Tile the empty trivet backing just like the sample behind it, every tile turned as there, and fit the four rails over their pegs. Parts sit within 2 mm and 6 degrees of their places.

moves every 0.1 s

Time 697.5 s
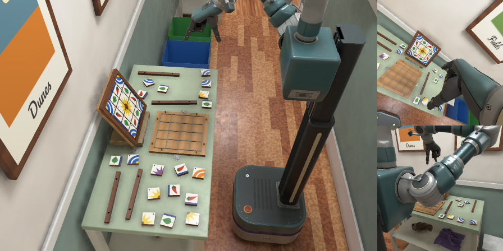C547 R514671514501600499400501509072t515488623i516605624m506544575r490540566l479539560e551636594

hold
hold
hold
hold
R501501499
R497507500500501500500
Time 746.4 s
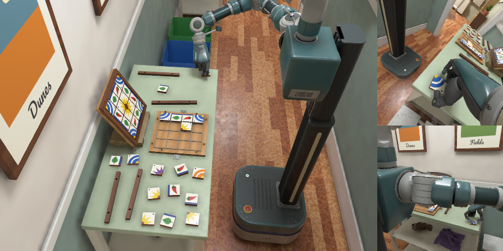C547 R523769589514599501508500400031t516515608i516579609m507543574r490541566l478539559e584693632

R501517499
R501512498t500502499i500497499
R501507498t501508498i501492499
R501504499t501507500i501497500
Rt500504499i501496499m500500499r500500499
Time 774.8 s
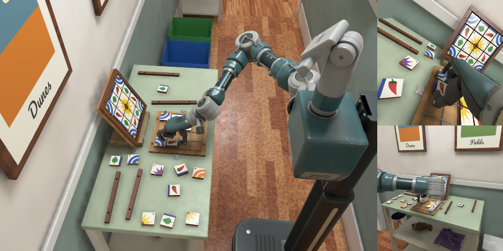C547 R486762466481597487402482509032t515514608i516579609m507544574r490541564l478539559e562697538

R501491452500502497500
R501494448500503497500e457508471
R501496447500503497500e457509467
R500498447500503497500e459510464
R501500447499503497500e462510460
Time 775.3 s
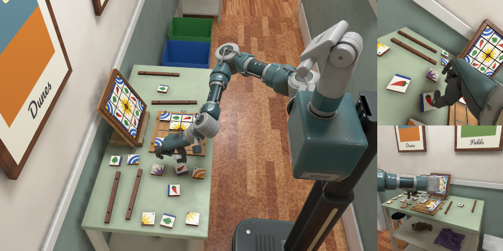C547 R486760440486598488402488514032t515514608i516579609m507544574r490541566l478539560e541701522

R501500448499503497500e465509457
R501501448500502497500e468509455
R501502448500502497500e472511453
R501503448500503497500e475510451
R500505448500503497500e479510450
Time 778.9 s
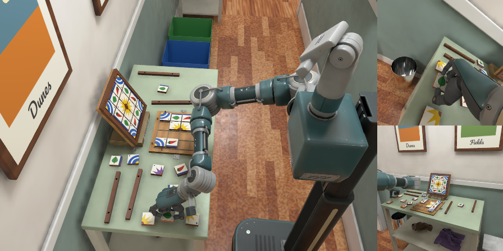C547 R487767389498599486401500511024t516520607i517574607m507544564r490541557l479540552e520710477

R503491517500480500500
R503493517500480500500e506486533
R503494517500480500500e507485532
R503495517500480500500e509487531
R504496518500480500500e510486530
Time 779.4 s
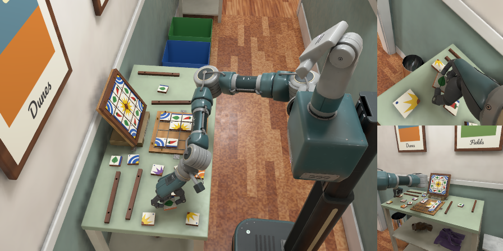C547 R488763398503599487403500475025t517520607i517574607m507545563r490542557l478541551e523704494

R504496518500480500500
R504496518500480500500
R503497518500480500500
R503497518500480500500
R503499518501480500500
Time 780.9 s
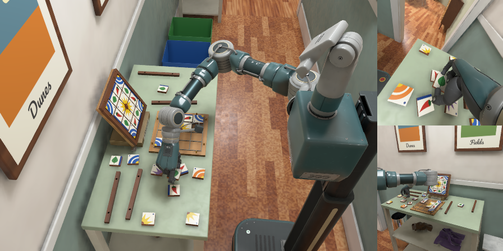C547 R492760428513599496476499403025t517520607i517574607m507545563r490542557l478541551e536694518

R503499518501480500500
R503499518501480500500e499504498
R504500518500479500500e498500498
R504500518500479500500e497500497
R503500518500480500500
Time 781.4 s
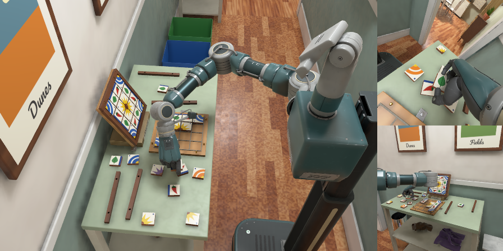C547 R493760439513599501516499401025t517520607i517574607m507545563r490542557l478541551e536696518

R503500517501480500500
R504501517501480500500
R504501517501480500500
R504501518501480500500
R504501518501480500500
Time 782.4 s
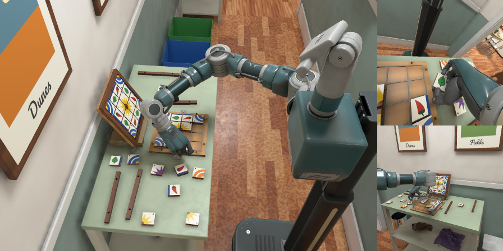C547 R496761459509599510577500436025t517520607i517574607m507545563r490542557l478541551e533696514

R504502518501480500500
R504503518501480500500
R504503518500480500500
R504503516500481500500
R504504514501481500500
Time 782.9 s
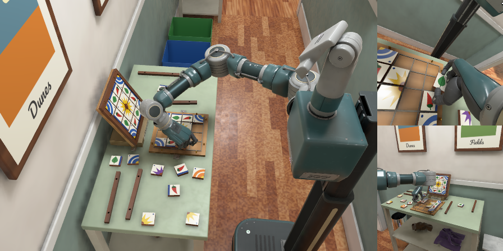C547 R498763468505599512594500467025t517520607i517574607m507545563r490542557l478541551e532695514

R503505510501481500500
R502504506500483500500e496496496
R502503503500489500500e496497496
R501501501501494500500
hold
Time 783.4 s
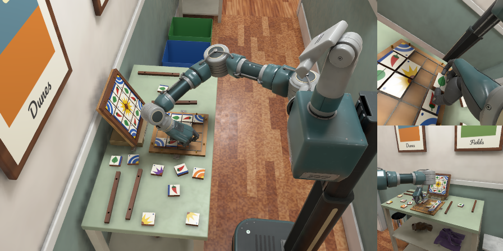C547 R498765472502599513600500490025t517520607i517574607m507545563r490542557l478541551e531694512

hold
hold
hold
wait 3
R500502499497500504500
R500505500494500508500
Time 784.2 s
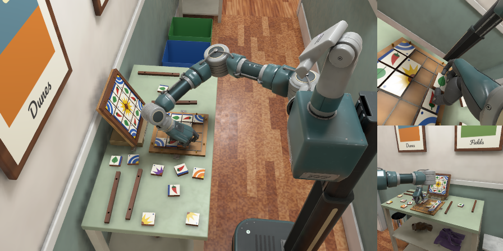C547 R498766472498599511600503492025t517520607i517574607m507545563r490542557l478541551e532695513

R501509500495500510500
R501510499497500510500
R501507498499500508500
R501502499500500505500
R502500501503500502500
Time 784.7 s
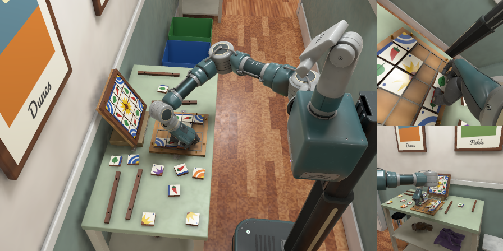C547 R497769472485599508598516491025t517520607i517574607m507545563r490542557l478541551e536695518

R502500503505501501500
R504500500506501500500
R505500497506501500500t501508498i500493499r500501499l500501500
Rt500503499i500498499l500501500
R501500498t500499500i500501500r500499500l500499500
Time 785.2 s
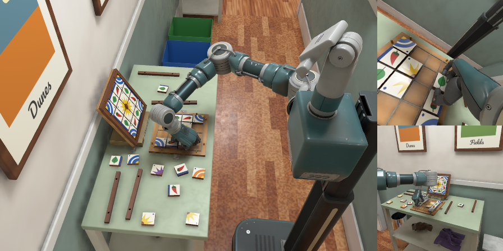C547 R498769473485598516598516492025t517519607i517574607m507545563r490543556l478542551e535695517

R500499499t499499500i500502500r500499500l500499500
Rt499498500i500502500
R499497499t500498501i500502500
R499497499t500497501i499503501m500499503r500499502l501500501
R499497499m500499507r500499504l501498503
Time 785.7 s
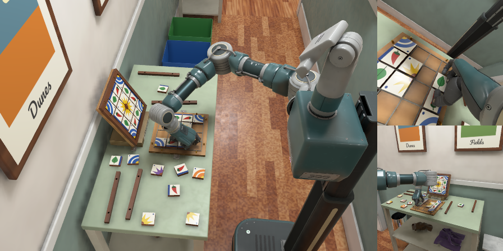C547 R498769473485598516598516491029t516517608i517577607m507545563r490541557l478541551e535695517

Rm500498507l501499505
R501499499m500500506r500500506
Rm499500505r500500505l500500502
R501499499r500500504l500500502
R501493499
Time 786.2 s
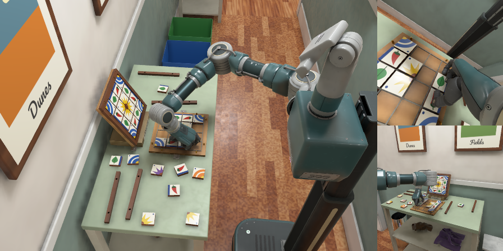C547 R498768473485598516598516491031t516515608i516579608m506543573r490540564l478539557e535695517

R502487497500501500500m500500501r500500502l501500502
R504483487500507499500l501500502
R506483474500514498500e494494494
R507487463500518498500
R508492457500519498500
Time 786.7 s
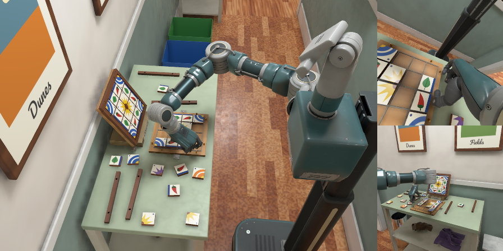C547 R500761461491598518595514472031t516515608i516579608m506543574r490540566l479539559e533692515

R506495454499519498500
R504496454498519498500
R501497455498519498500e489504483
R498498455499519499500e488504480
R494499455499519499500e488503479
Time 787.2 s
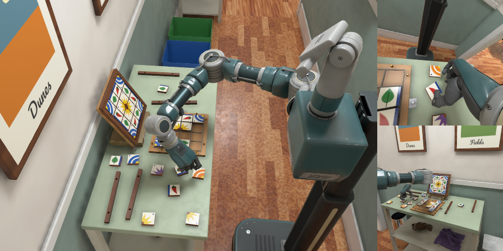C547 R501759438500598519580511441031t516515608i516579608m506543574r490540566l479539559e526695505

R492500455498519499500
R489501456498519499500
R486501457498519499500
R483502458497518499500
R479502460497518500500e491505475
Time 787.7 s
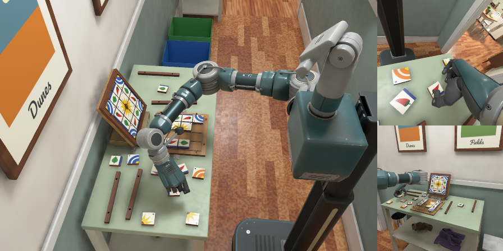C547 R494760416509599514557506418031t516515608i516579608m506543574r490540566l479539559e521699493

R477503462498519500500e491503474
R474503463498519500500e492505472
R472505465498519500500e493506471
R471506467498519500500e494505471
R471507471498519500500
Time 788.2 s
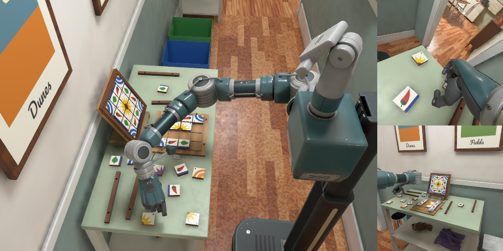C547 R480762397514599507526503403031t516515608i516579608m506543574r490540566l479539559e517701478

R472508474497518501500
R477508481498517501500
R485508488498516501500
R492506494499511501500t500499500
R497504498499506501500
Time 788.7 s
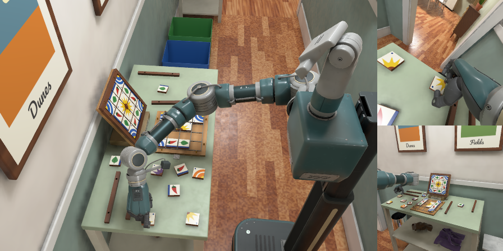C547 R471766390515599500500500400031t516515608i516579608m506543574r490540566l479539559e517704471

hold
R501501499500501501500
R501500499
hold
hold
R501507499
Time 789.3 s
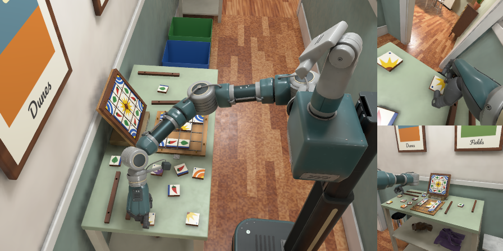C547 R471767390514599500498500400032t516514608i516579608m506543574r490540566l479539559e517704472

R500515499500501500500
R501517499
R501512499t500503498i500498499
R501507499t501509498i501492499
R501504499t500508500i500497500
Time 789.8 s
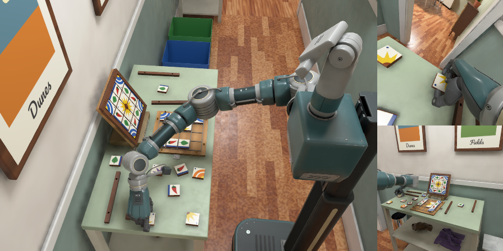C547 R470773390514599500498500400027t516517607i516576608m506543574r490540566l479539559e518708470

Rt500503499i501497499m500500499r500500499
Rt500505499i501494498m500500497r500500497l500500498
R501501499t501509497i502490496
Ri501491497m500500497r500500497l501500497
Rt500510498i501490497m500500497r500500497
Rm500500497l501501498
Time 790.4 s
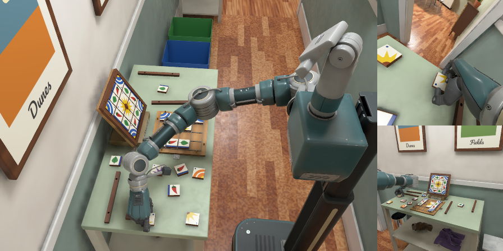C547 R470774390514599500498500400024t516520606i516574607m506543569r490540562l479539556e518708470

R501499499m500500497r500500497l500500498
R501495499t501510498m500500497l500500498e499494500
R501490500500501500500
R502482505500508501500m500500497r500501497l500501498
R505478511500515500500
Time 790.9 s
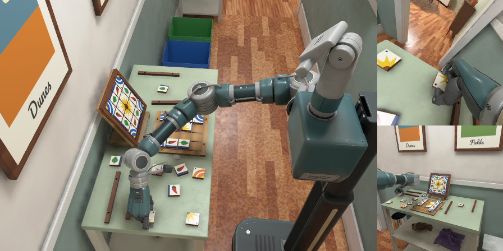C547 R470769391513599499490500400024t517520607i516574607m506543565r490541558l478540553e517705473

R509478524500518500500
R513483534500518500500m500501498r500501498l500501498e509480549
R514488540500519500500e513479550
R514491541500519500500e517479548
R515494541500519499500m500501500r499502499
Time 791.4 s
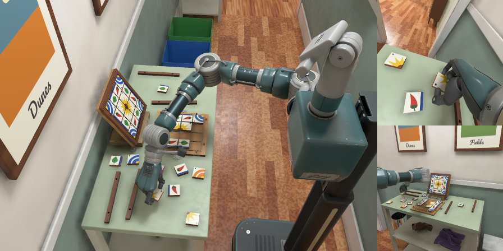C547 R476761410512599494458500409024t517520607i516574607m506544563r490542556l478541551e523694498

R515495540500519499500
R515496540500519500500
R515497541500518500500e524485534
R515498541500518499500e526488532
R514498540500519499500
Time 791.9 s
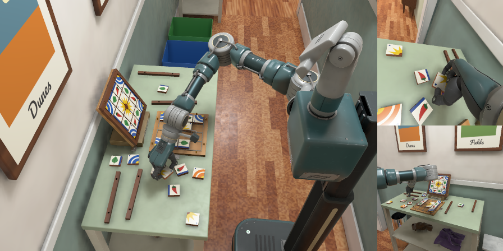C547 R483760431510599490430499428025t517520607i516574607m506545563r489543556l478542551e535686518

R514499541501519500500
R514500541501519500500
R514500541500519500500
R514501541500519500500
R515502541500518500500
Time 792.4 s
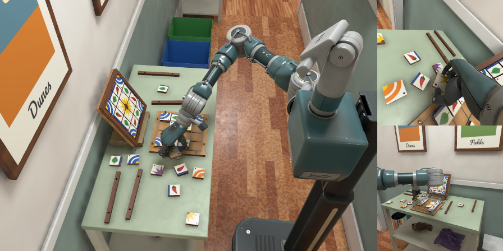C547 R490760454506599487410499456025t517520607i516574607m506545563r489543556l478542551e553687534

R514502540501518499500e536501520
R514503540501519499500e536499518
R513503540500519500500e536500515
R514505538500518500500
R513506535501518500500
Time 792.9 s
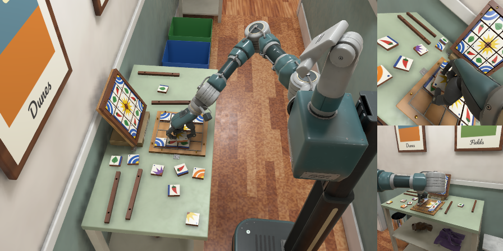C547 R497762475502599486401500487025t517520607i516574607m506545563r489543556l478542551e572688542

R510506527501518500500
R506506518500516500500
R503505509500511500500
R502503503
R502501500500502500500
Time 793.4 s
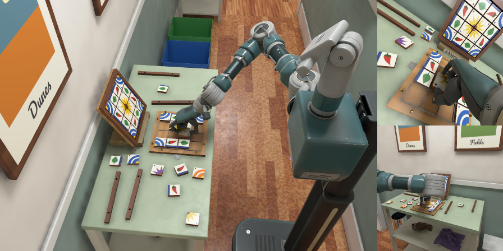C547 R499765482499599486400500507025t517520607i516574607m506545563r489543556l478542551e578689544

hold
hold
R501499498501500500500
hold
hold
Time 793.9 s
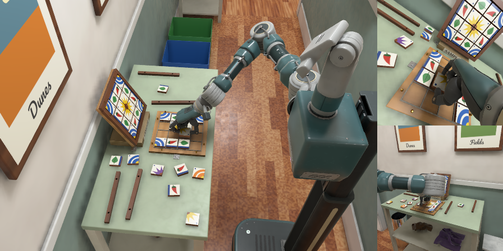C547 R499765482499599486400500508025t517520607i516574607m506545563r489543556l478542551e578689544

hold
R500504499504500503500
R500508500507501505500
R500512500506501504500
R500511500504500502500
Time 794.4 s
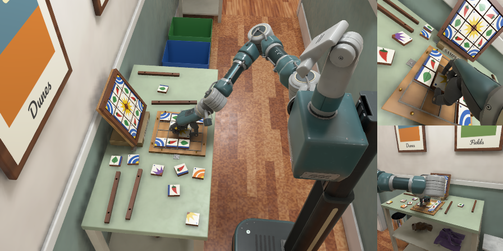C547 R498769482494600494401494509025t517520607i516574607m506545563r489543556l478542551e576691543

R500508500502500501500
R501503498
R501501496498500500500
R502501495495499500500
R504501498494499500500
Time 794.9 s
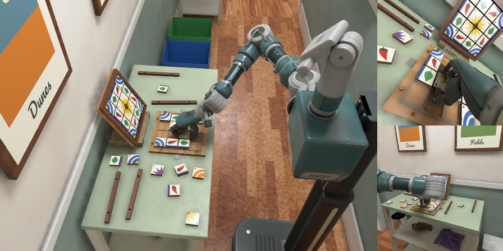C547 R498770482493599490401494508025t516520607i516574607m506545563r489543556l478542551e576692543

R505501499494500499500t501508498i501493499
R504501499496500497500t500503500i500497500
R501501499498500496500t500499500i500500499
R500500499t500498500i500501499
R500499499t499497500i500501499
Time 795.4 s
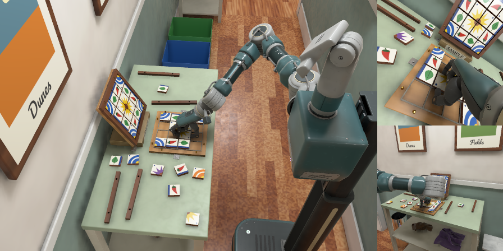C547 R499771482498599485400499509027t516519606i516576607m506545563r489543556l478542551e577692544

R500498499t498497501i500502500
R500496499t498496501i499503502
Rt500497502m500500501r500499501l500500501
Rt501498501m500499505r500498504l500499504
Rm500500506r500499503l501497504
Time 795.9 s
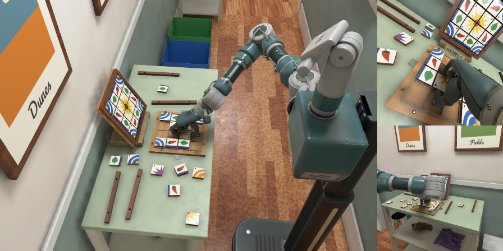C547 R499770482497599485400499509032t515514608i516579609m506544566r490542558l478541553e577691544

Rm500500506r500498506l501499504
R501498499m500500506r500499504
R501493499m500499505r500500504l500500502
R500487498500499500500r500500502l500500502
R500481489501494500500r500500502
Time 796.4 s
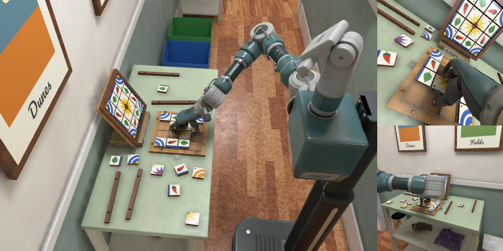C547 R499766481498599485400499508032t515514608i516579609m506544574r490541564l478540557e578691544

R500478478501490500500m500500501r500500502l501500502e492490499
R498483462500487499500
R497492451500486499500r500500501
R497499446500486499500r500499501l500500501
R498502446501487500500
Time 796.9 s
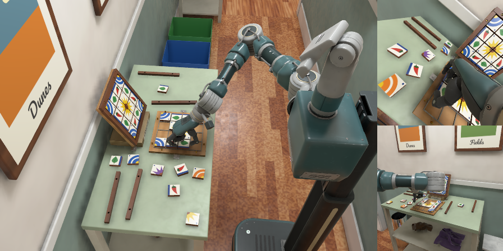C547 R498761462502599486401500486032t515514608i516579609m506544574r490541566l479539559e565689540

R498506448500487500500e459506478
R498509453500487500500
R498510464500488500500
R500510475500489500500
R501507487500492500500
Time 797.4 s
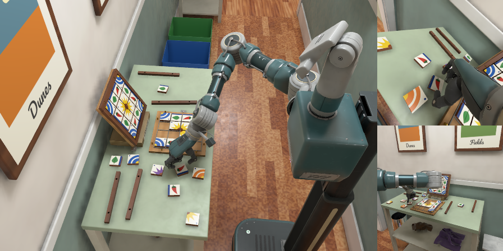C547 R497766441506599487407500463032t515514608i516579609m506544574r490540566l478539559e548693530

R501504495500496501500
R500502498
hold
hold
hold
hold
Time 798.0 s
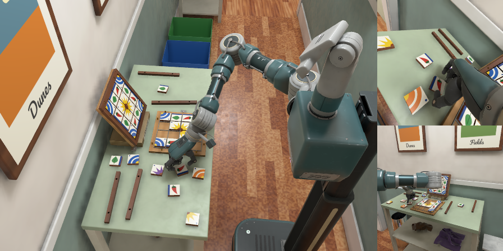C547 R496767440505599487408500462032t515514608i516579609m506544574r490540566l478539559e548693529

R501507499
R500515499
R500517499
R500513499t501503499i501497499
R501508499t501509498i501492499
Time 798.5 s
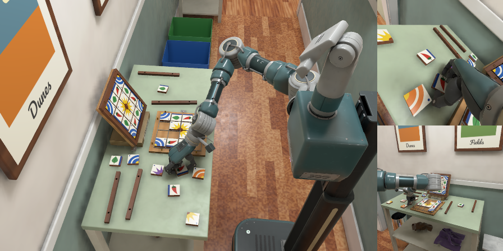C547 R496773440505599487408500462030t516516608i516577608m506544574r490540566l478539559e547697528

R501504499500500500500t501508500i500497500
Rt500504499i500497499m500500499r500500499l501500499
Rt500506498i501494497m500500497r500500497l501500498
Rt501509497i502489496l501500497
Rm500500497r500500497
Rt501510498m500500497r500500497l501500498
Rm500500497r500500497l500500498
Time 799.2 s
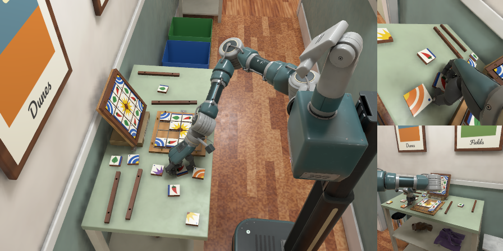C547 R496774440505599487408500462024t516520606i517574607m506544571r490540563l479540556e547698528

R501499499m500500497r500500497l500500498
R501495499m500500497r500500497l500500498
R501489500500498500500
R502482502500492500500m500500497r500501497l500501498e502481504
R504477506501485500500e505469508
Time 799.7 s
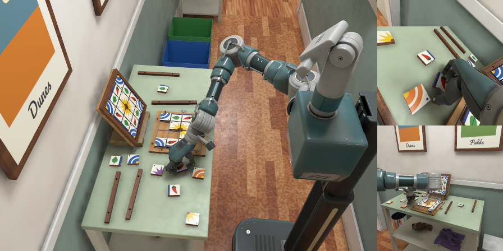C547 R497770441506599487410500457024t516520607i517574607m506544566r490540559l479540553e548694529

R507477514501482500500m500500497l500501498e512466512
R510480521500481499500e519470515
R512486527500481499500m500501498r500502499l500501499
R512490529500481500500
R512494530500481500500
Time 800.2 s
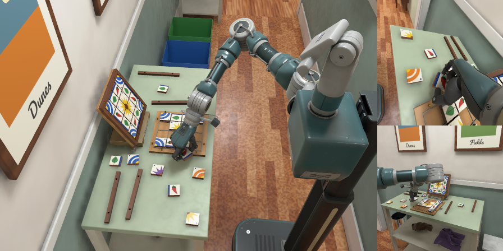C547 R501761453510599490428500430025t516520607i517574607m506545562r490542556l478541551e557680536

R512496530500480500500
R513498530500480500500
R514500530500480500500
R513501530500480500500
R513503530500481500500
